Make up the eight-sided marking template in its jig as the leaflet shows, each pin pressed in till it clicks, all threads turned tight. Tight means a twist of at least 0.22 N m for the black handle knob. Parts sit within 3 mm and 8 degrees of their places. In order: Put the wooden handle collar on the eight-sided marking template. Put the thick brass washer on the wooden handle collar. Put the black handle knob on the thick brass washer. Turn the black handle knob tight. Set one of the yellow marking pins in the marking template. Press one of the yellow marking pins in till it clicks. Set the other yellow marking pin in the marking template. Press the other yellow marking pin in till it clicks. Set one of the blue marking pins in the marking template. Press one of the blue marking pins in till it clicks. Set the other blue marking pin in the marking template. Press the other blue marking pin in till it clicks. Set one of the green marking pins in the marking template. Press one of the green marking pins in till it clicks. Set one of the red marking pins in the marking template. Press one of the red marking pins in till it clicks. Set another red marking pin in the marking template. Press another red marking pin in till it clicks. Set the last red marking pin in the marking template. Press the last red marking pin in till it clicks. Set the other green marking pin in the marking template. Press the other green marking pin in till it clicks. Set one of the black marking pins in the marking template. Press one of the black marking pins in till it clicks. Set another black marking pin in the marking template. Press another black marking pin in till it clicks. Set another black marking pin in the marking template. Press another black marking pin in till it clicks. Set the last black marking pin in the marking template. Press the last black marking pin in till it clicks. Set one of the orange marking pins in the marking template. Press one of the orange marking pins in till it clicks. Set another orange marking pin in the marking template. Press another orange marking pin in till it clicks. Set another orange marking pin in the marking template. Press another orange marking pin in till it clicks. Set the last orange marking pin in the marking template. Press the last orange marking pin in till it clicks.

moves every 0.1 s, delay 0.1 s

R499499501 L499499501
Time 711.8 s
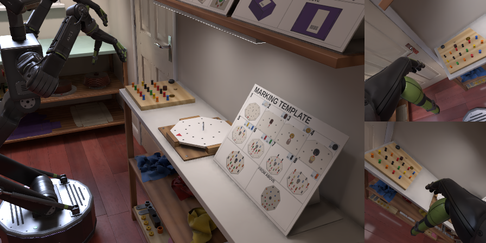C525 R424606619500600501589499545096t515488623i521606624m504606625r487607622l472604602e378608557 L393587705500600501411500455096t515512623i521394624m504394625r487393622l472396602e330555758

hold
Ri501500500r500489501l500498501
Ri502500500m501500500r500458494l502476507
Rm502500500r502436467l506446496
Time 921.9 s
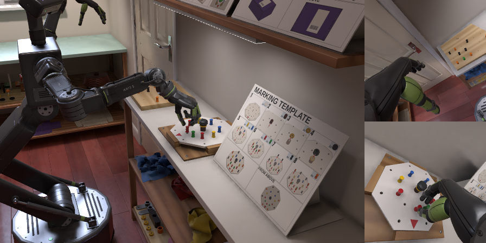C525 R505652570509600501599491507016t515531625i524563626m506562625r490540565l479540559e409621537 L388587719500600501408500462096t515512623i521394624m504394625r487393622l472396602e331571771

R499500499t500506500i500494500
Rt500504500i500496500m500495500
R500500501t500503500i500496500m500495500
R500503501t500504500i500495500m500495500
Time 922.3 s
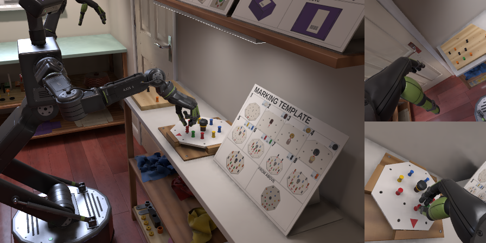C525 R505652569509600501599491507004t515538624i524556626m506557625r490540566l478539560e409621537 L388587719500600501408500462096t515512623i521394624m504394625r487393622l472396602e331571771

R499506501t500504500i500495500m500496500
R499509500t500501500i500499500m500499500
R498513500t500503499i499498499m500498499r500500498l501501499
R499519500r500500497l501501498
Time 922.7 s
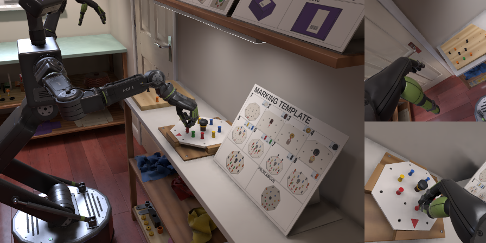C525 R505653569510600501599490506000t515542624i524552626m506552626r490540566l478539560e408621536 L387587719500600501408500462096t515512623i521394624m504394625r487393622l472396602e331571771

R500521500l501500497
R501520500r500500497l500500497
hold
Rr500501498l500501498
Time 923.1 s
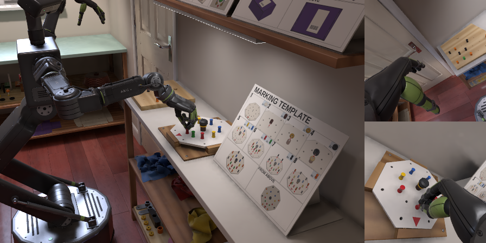C525 R504655569511599501599489506000t515544623i524553626m506553626r490540563l479539557e408620536 L387587720500600501408500462096t515512623i521394624m504394625r487393622l472396602e331571771

hold
R502509500t500499500i500499499m500499499
R502497501t500493501i500504500m500504500r500500502l500500502
R500488506499499502500t500487501i501510500m500510500r500499504
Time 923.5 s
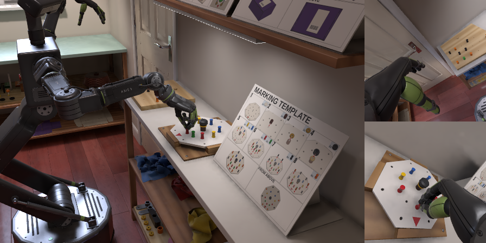C525 R504655569509600501599491506000t515543623i524553625m506553625r490541561l479540555e408621536 L387587720500600501408500462096t515512623i521394624m504394625r487393622l472396602e331572771

R494482514499498500500t500486501i500512500m500512500r500499505
R486483527500496499500r500499503l500500502
R478489540500494500500r500500502
R475494549500492500500
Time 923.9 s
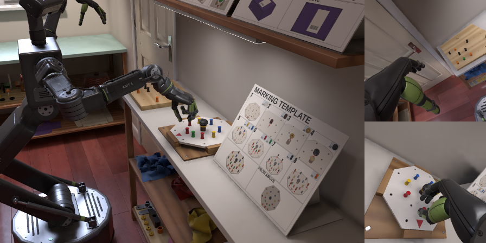C525 R501649577509600501599491511020t515529624i524564625m506565625r490540566l478540558e409621536 L388587719500600501408500462096t515512623i521394624m504394625r487393622l472396602e331571771

R474497552500490500500e506501503
R474499552500489500500l500499501
R474500551500488500500
R473501552501488501500l501499501
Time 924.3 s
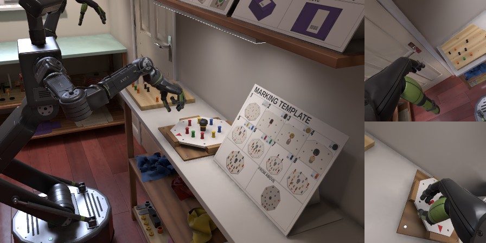C525 R490649599509600501596491525022t515528624i524565625m506565625r490540566l478540559e411622538 L388587719500600501408500462096t515512623i521394624m504394625r487393622l472396602e331571771

R473500552501487501500
R474500552500487500500
R474501552500486500500
R474501552500486500500
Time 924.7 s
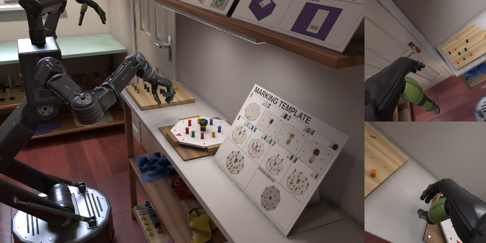C525 R479650621508600503590492543022t515528624i524565625m506565625r490540567l479539560e419628544 L388587719500600501408500462096t515512623i521394624m504394625r487393622l472396602e331571771

R474500551500486500500
R474500551501486500500
R473501552501486500500e524511534
R473501552500487500500e524509538
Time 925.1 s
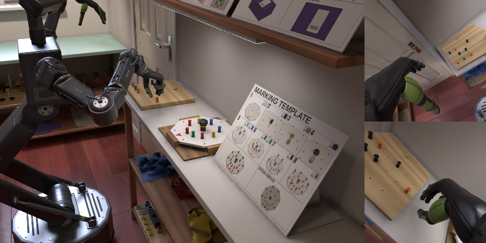C525 R468650643507600505579491561022t515528624i524565625m506565625r490540567l479539560e429635556 L388587720500600501408500462096t515512623i521394624m504394625r487393622l472396602e331571771

R473500551500487500500
R474500551500487500500
R474501551500488500500
R473501551500489500500
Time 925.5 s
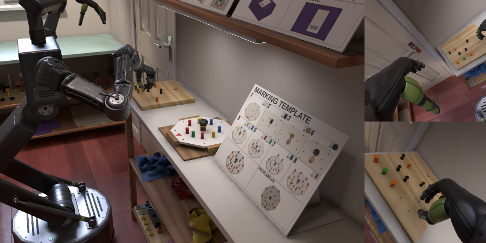C525 R457651666506600505565492575022t515528624i524565625m506565625r490540567l479539560e439639574 L388587720500600501408500462096t515512623i521394624m504394625r487393622l472396602e331571771

R473502551501490500500
R474503548501491500500
R476504545500493500500
R481507535500495500500
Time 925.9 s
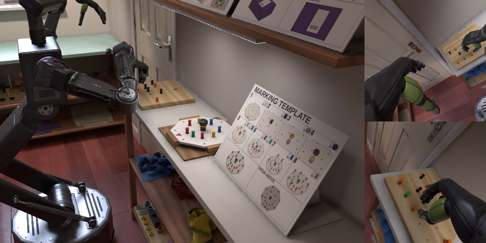C525 R446653687505600506554492584022t515528624i524565625m506565625r490540567l479539560e444641595 L388587720500600501408500462096t515512623i521394624m504394625r487393622l472396602e331571771

R488510521501497500500
R494509509
R498504502
hold
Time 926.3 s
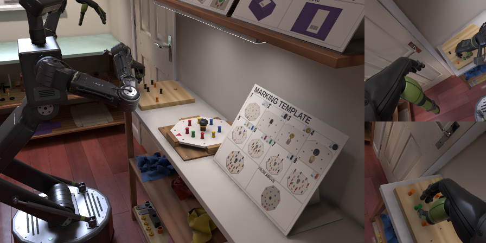C525 R441657696504600507551492586022t515528624i524565625m506565625r490540567l479539560e444643605 L388587720500600501408500462096t515512623i521394624m504394625r487393622l472396602e331571771

hold
R499499499
hold
hold
R499499497
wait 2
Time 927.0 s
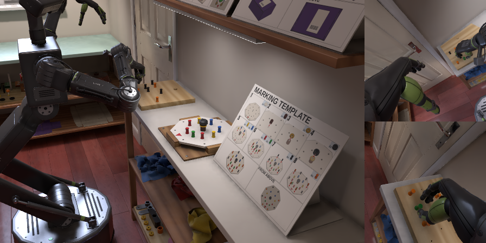C525 R441657696505600507551492586022t515528624i524565625m506565625r490540567l479539560e444644605 L388587720500600501408500462096t515512623i521394624m504394625r487393622l472396602e331571771

hold
R500506500t500505500i500496500m500495500
R500512500
R500513500i500496500m500495500
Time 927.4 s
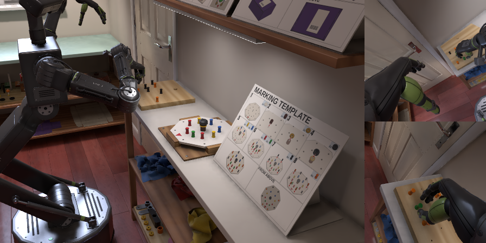C525 R441658696505600507551492586020t515529624i524565625m506565625r490540567l479539560e444644605 L388587720500600501408500462096t515512623i521394624m504394625r487393622l472396602e331571771

R499508500t500504500i500495500m500495500e500502497
R499504499t500504500m500495500
Rt500504500i500495500m500495500
Rt500504500i500495500m500495500
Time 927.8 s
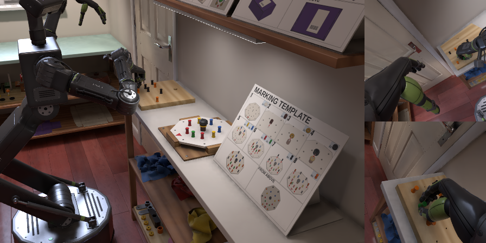C525 R441662696505600507551492586008t515535624i524559625m506558625r490540567l479539560e443646603 L388587720500600501408500462096t515512623i521394624m504394625r487393622l472396602e331572771

Rt500501500i500499500m500499500
Rt500507498i499498499m500498498r500500498l500500499
Rt501513496i498496498m499495497r500500497l500500497
R499498499t501515494i498494497m499494496
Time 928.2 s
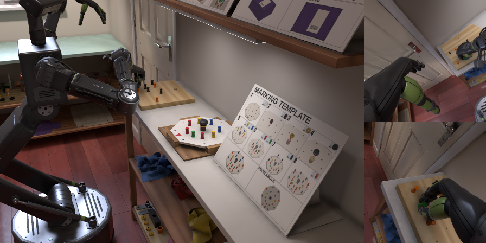C525 R441662696505600507551492586006t515535625i524557626m506556626r490540566l479539559e443646603 L388587720500600501408500462096t515512623i521394624m504394625r487393622l472396602e331571771

R499489499i499493497r500500497
R500478498i499491497m500493497r500500497l501501498
R503472494500501500500t501513496l501501498
R506472487500503500500r500500497l501501498
